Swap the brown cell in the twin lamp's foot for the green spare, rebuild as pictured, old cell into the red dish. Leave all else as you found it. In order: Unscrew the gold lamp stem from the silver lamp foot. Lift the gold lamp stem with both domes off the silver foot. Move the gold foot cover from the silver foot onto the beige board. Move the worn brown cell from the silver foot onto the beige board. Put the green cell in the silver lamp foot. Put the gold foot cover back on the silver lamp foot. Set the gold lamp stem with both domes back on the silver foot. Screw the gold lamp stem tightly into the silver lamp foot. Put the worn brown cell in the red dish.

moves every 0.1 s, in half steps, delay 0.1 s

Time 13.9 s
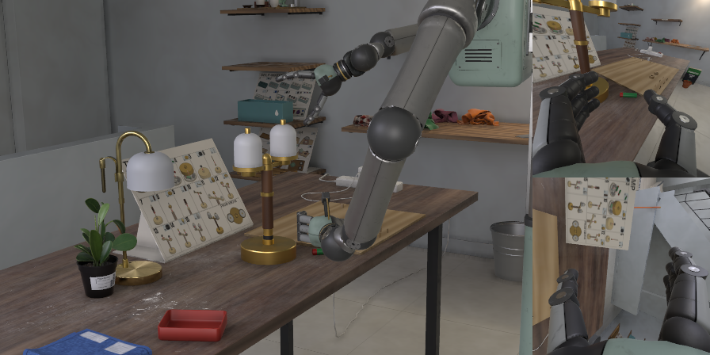C512 R520562819415550518451413510126t500424645i523574647m500574647r477574647e648513847 L531628715491505599600500509066t500543645i523459647m500459647r477459647e559556604

Rt500476482i500525484m500525484r500525484
Rt500479483i500521485m500521485r500521485
hold
hold
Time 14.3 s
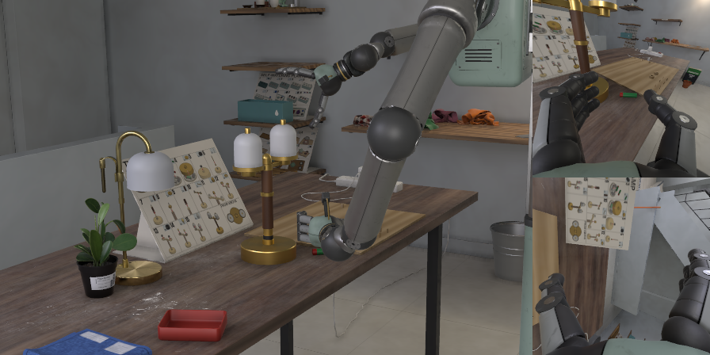C512 R520562819415550518451413510126t500405632i523596633m500596633r477596633e648513847 L531628715491505599600500509066t500543645i523459647m500459647r477459647e559556604

hold
hold
B503498505
B510492518
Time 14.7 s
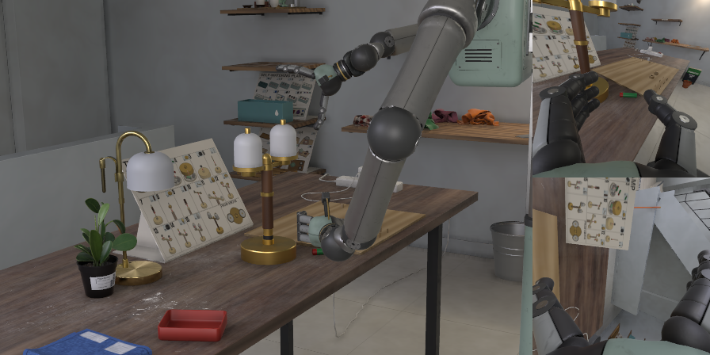C512 R520562819415550518451413510126t500398625i523601630m500601630r477601630e648513847 L531628715491505599600500509066t500543645i523459647m500459647r477459647e559556604

B520484535
B530477550
L496500507 B535474558
B536473560
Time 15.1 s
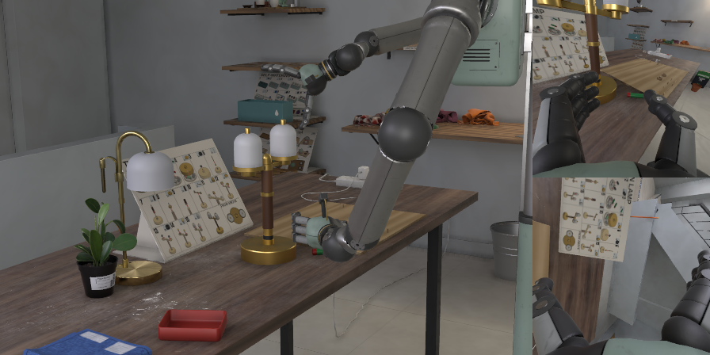C512 R505562814414550510451413505126t500398625i523601630m500601630r477601630e629513855 L526627713481505598598501519066t500543645i523459647m500459647r477459647e564556606

B532476554
B524482542
B514489525
hold
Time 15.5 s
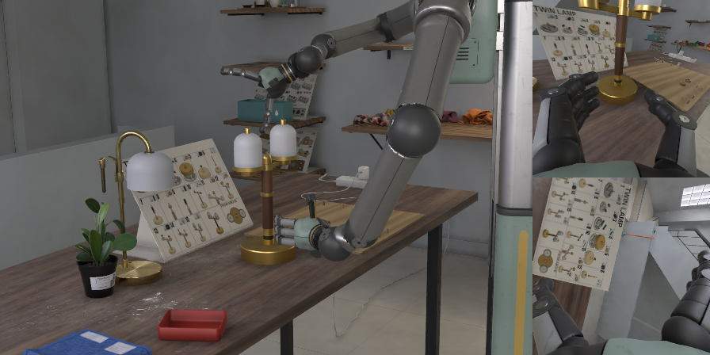C512 R478563808414550496450413498126t500398625i523601630m500601630r477601630e596513867 L515628711466506594594500534066t500543645i523459647m500459647r477459647e571556610

hold
hold
hold
hold
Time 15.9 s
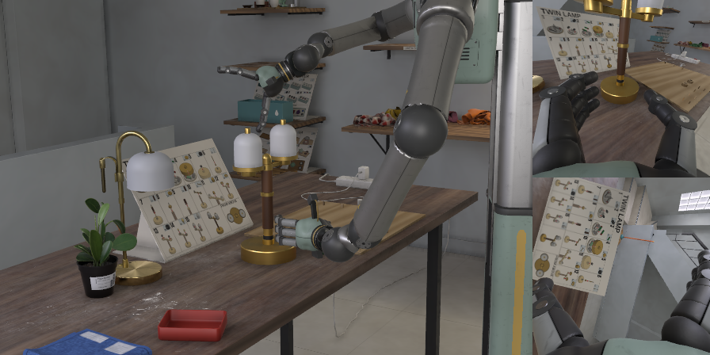C512 R478562805413550495451413497126t500398625i523601630m500601630r477601630e593513867 L516627709464505593593501536066t500543645i523459647m500459647r477459647e572556610

hold
hold
hold
hold
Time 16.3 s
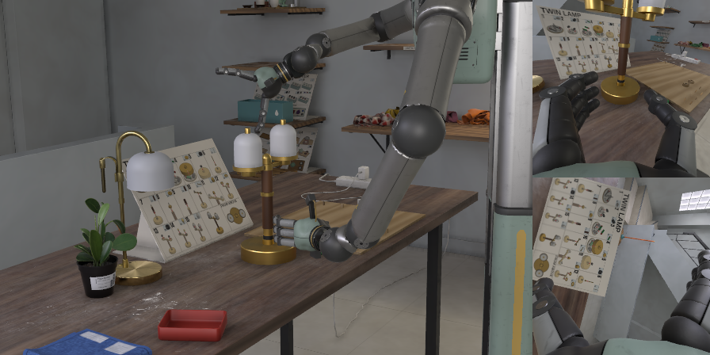C512 R477563806414550495450413497126t500398625i523601630m500601630r477601630e593513867 L515627710464505593593500536066t500543645i523459647m500459647r477459647e572556610

hold
R473500501 L496502509500502500500
R445500496 L490504523500506500500
R433500468 L480508543498510499500
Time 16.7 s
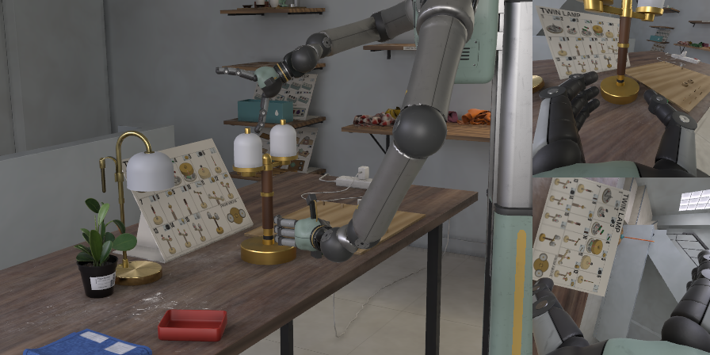C512 R475562806413550495450413497126t500398625i523601630m500601630r477601630e591514867 L515628710465505593594501535066t500543645i523459647m500459647r477459647e572557611

R433498435 L472514557498514499500
R435498420500498500500e410520450 L468516567498518499500
R437498420500496500500e416516448 L468516573496520499500
R446508430e428518449 L468514575496520501500
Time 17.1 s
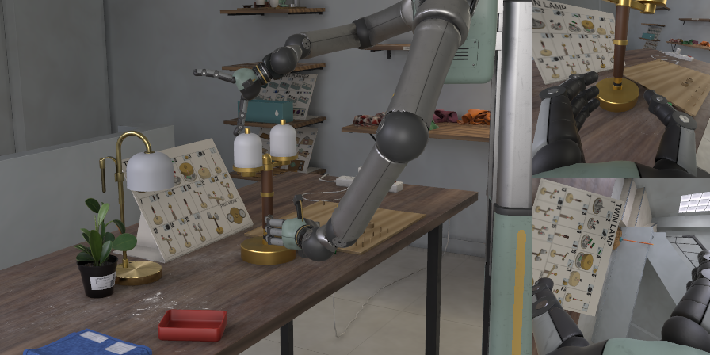C512 R460563795414550494450413497126t500398625i523601630m500601630r477601630e575518859 L509631722474507596597500526066t500543645i523459647m500459647r477459647e564560619

R459518447500498500500 L470516574496518499500
R478512471 L470514572496516499500
R495502491501498502500 L472512566498516499500
L480508549498512499500
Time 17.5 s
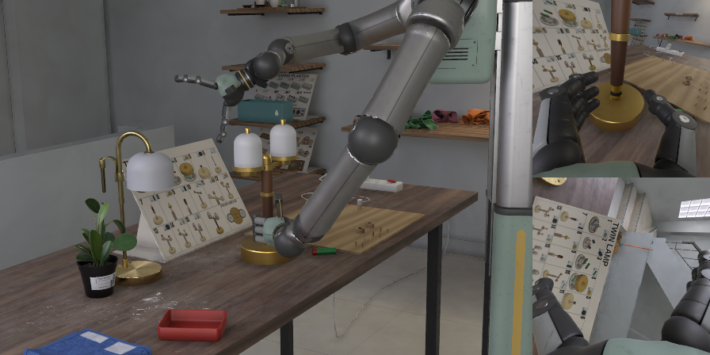C512 R450565783414550492450414496126t500398625i523601630m500601630r477601630e563522850 L502634738488509599599500512066t500543645i523459647m500459647r477459647e553564635

L489506530498508501500
L497502511
hold
hold
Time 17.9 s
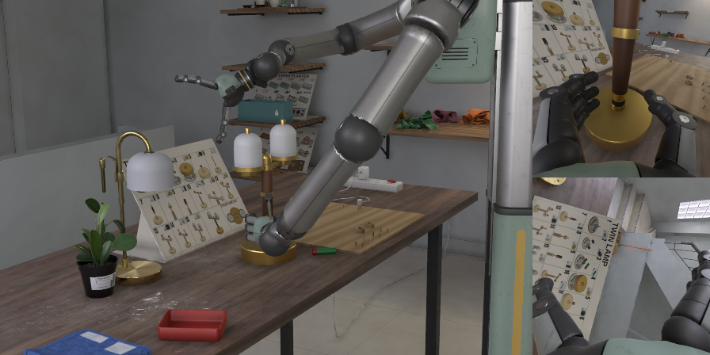C512 R450565783414550492451413495126t500398625i523601630m500601630r477601630e564522850 L499636746495510599600500505066t500543645i523459647m500459647r477459647e548565645

hold
R507500488500498500500 L501500502t500498500i500502500m500502500r500502500
R512500474500496500500 L502500506t500495500i500505500m500505500r500505500
R522502451500494500500 L501502510
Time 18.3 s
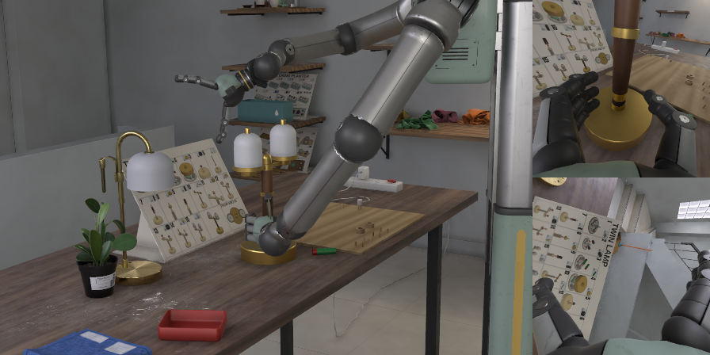C512 R451565782414550492450413495126t500398625i523601630m500601630r477601630e564522850 L499636746495510599600500505066t500543645i523459647m500459647r477459647e548565645

R529504430500492500500 L501504512t500494500i500505500m500505500r500505500
R533506416500490500500e477510475 L502504516t500495500i500505500m500505500r500505500
R534504412500488500500e473510470 L503504518498500501500t500495500i500505500m500505500r500505500
R533504414500490500500e473512470 L501504518t500495500i500505500m500505500r500505500
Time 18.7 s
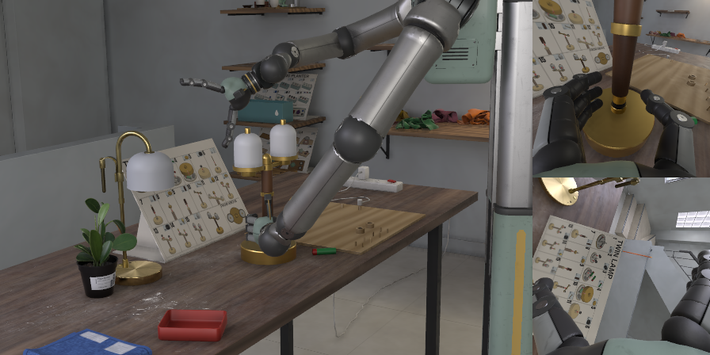C512 R456567768414550486451413492126t500398625i523601630m500601630r477601630e560524846 L499637749495510599600500505055t500538645i523465647m500465647r477465647e548565648

R533506423500490500500 L501504518t500495500
R524502444500492500500 L500504516t500491498i500505499m500505499r500505499
R516500467 L502504516t500499500i500502500m500501500r500501500
R508498485500498500500 L501502512t500496499i500503499m500503499r500503499
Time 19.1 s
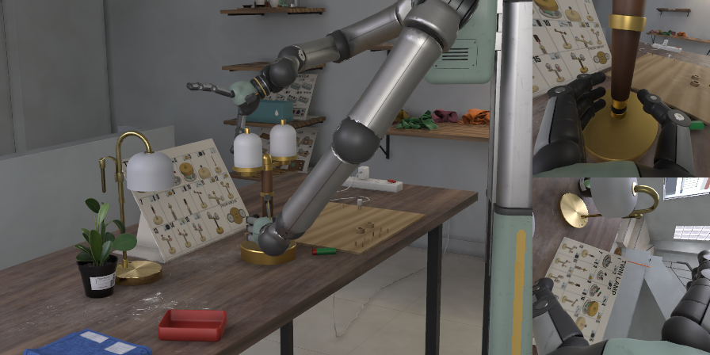C512 R462568752416550480451413489126t500398625i523601630m500601630r477601630e556527840 L499638753495511599600500505045t500532645i523470647m500470647r477470647e548566652

R505498495 L502500506t500500501i500501500m500501500r500501500
Lt500496501i500505500m500505500r500505500
L502498501
Lt500496500i500504500m500504500r500504500
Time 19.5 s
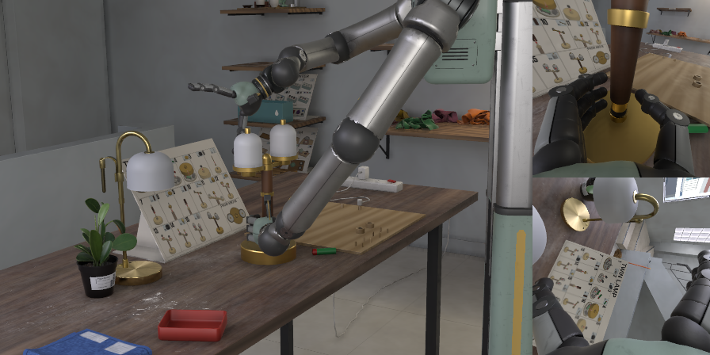C512 R463568750416550480451413488126t500398625i523601630m500601630r477601630e555528840 L499639754495511599600500505040t500530645i523472646m500472646r477472646e548567654

Lt500495500i500505500m500505500r500505500
Lt500495500i500505500m500505500r500505500
Lt500495500
Lt500495500i500499500m500499500r500505500
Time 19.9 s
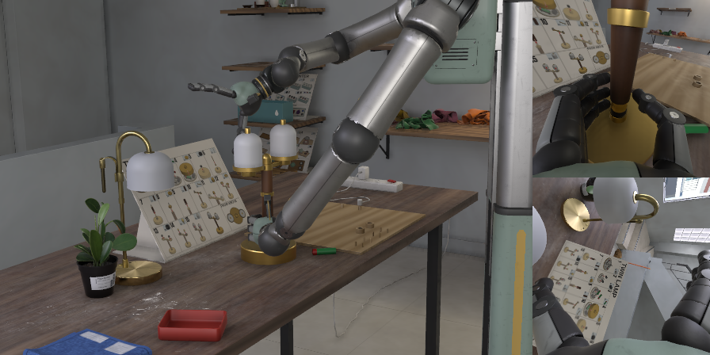C512 R463568750416550480451413488126t500398625i523601630m500601630r477601630e556528840 L499639755495511599600500505030t500525645i523477647m500477647r477478646e548567654

Lt500495500i500499500m500499500r500505500
Lt500499500
Lt500487495i500508498m500508498r500506498
Lt500474487i500516495m500515495r500514494
Lt500465479i500521492m500521492r500520491
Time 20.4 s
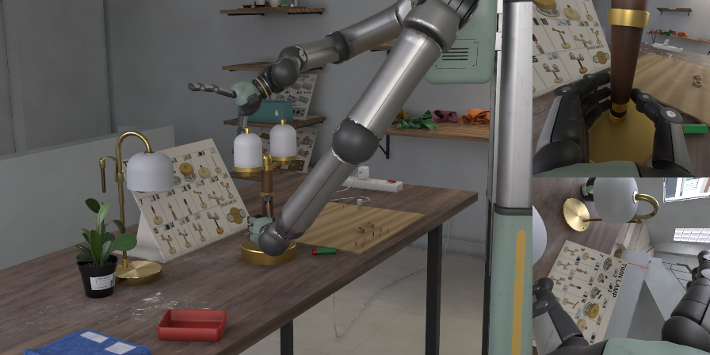C512 R463568750416550480451413488126t500398625i523601630m500601630r477601630e556528840 L498639754495511599600500505026t500521645i523478647m500477647r477480647e548567654

Lt500466481i500520493m500520493
L504498499499498498500r500520492
L504498499499494498500i500520493
L506498498500486500500m500520493
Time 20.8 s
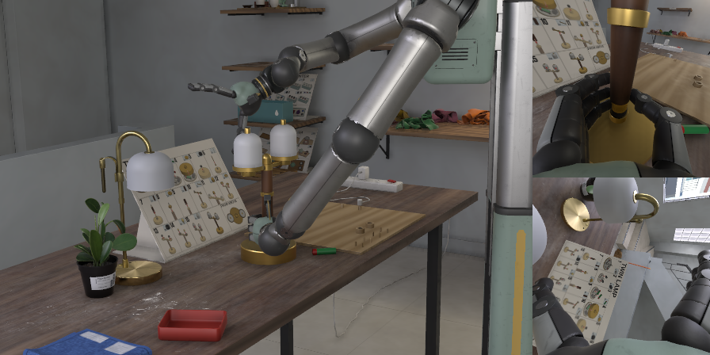C512 R463568750416550480451413488126t500398625i523601630m500601630r477601630e556528840 L498639755494511599600500506022t500519644i523479646m500479646r477481646e548567654

L508498498501474502500
L508498500500462500500e546520471
L511498501500454500500
L511498501500452500500
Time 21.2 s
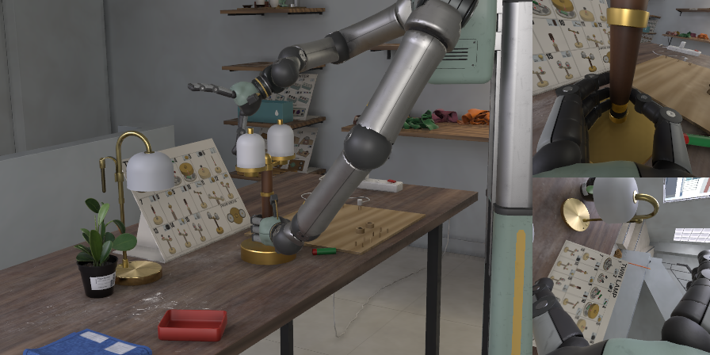C512 R463568750416550480451413488126t500398625i523601630m500601630r477601630e556527840 L499639755476511596597500524022t500518644i523479646m500479646r477481646e555570648

L511498501500450500500
L511498503500450500500
L511498503498450501500
L511498503498450501500
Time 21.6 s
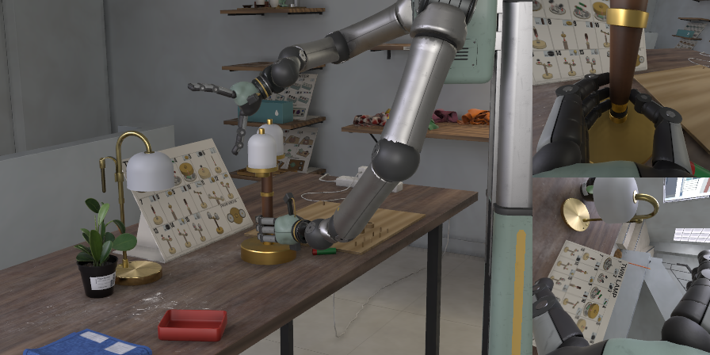C512 R463568750416550480451413488126t500398625i523601630m500601630r477601630e556527840 L499639755443511582582500557022t500518644i523479647m500479646r477481646e570577649

L510498506500450500500
L510498506501450502500e558522584
L510498506501452502500e550514594
L510498506500458500500t500476488i500516494m500516494r500516494e547506595
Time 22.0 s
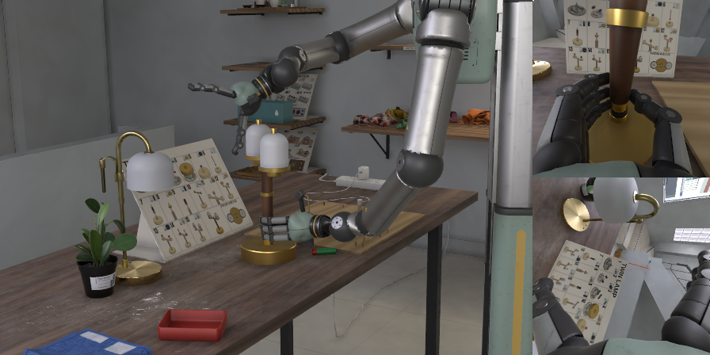C512 R463568750416550480451414488126t500398625i523601630m500601630r477601630e555528840 L499639755418511556556500583022t500518644i523479647m500479646r477481646e584583662

L509498504500470500500t500491497i500506499m500506499r500505499
L509498502500484500500t500501500i500499500m500499500r500499500
hold
Lr500500499
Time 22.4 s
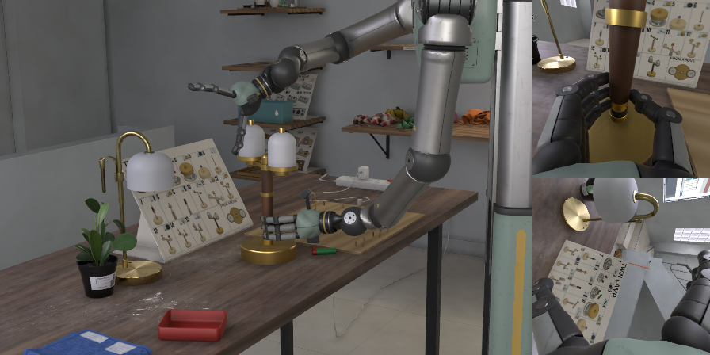C512 R463568750416550479451413488126t500398625i523601630m500601630r477601630e555527839 L500639756407511536536500593024t500519644i523477647m500477647r477480647e591583677

Lt500501499i500500499m500500499r500500499
Lt500503500i500498500m500498500r500498500
Lt500508500i500494499m500494499r500493499
Lt500512501i500490500m500489500r500488500
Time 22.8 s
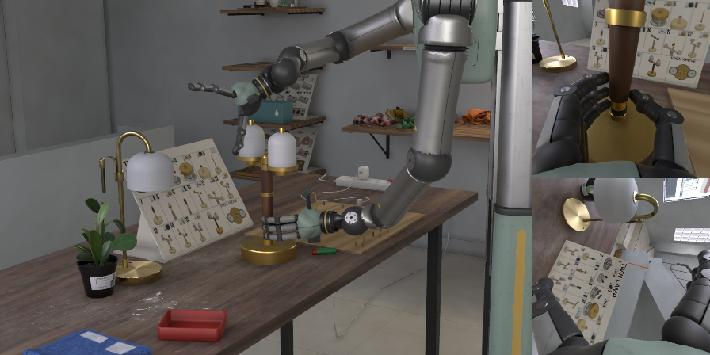C512 R463568750416550480451413488126t500398625i523601630m500601630r477601630e556527839 L500639756407511535536500593028t500521644i523476647m500475647r477478647e591583677

Li500492500m500492500r500491500
Li500496500m500496500r500495500
Lm500501500r500499500
Li500501500
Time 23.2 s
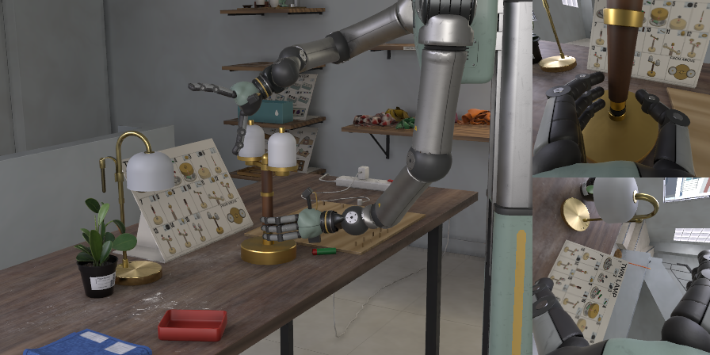C512 R463568750416550480451413488126t500398625i523601630m500601630r477601630e556527839 L501639756407511535536500593047t500532644i523467647m500467647r477468646e591583677

R501498498 L499498496
R501498496 Lt500501500
hold
hold
hold
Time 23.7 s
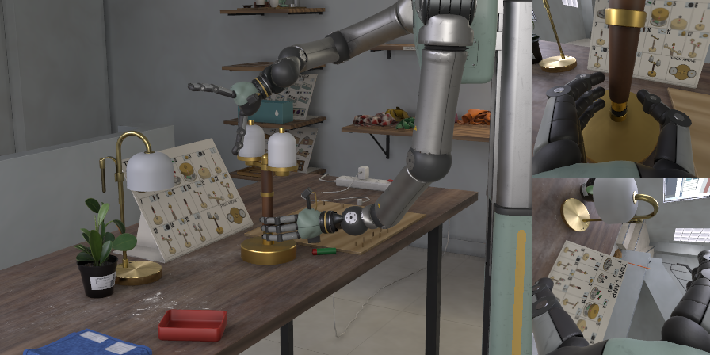C512 R463568750416550479451413488126t500398625i523601630m500601630r477601630e555528839 L500639756407511535536500593047t500533645i523468647m500468647r477468646e591583677

R504498493500498500500
R506498484500496500500
R510498468500492500500
R515500457500488500500
